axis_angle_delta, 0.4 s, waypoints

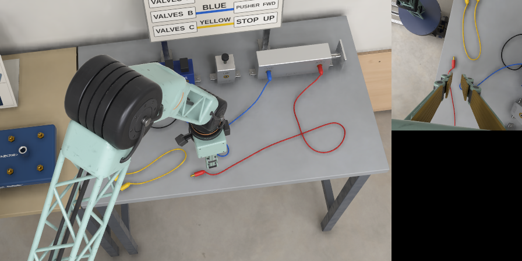R 554 -439 929, 3 -2 -100, 99 13 3, 29. Camera -59 -397 2426, 43 -1 -90, -11 -99 -4

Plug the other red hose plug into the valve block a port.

position: -2.1 3.2 -1.7; rotation: 0.21 0.30 0.93 6.0
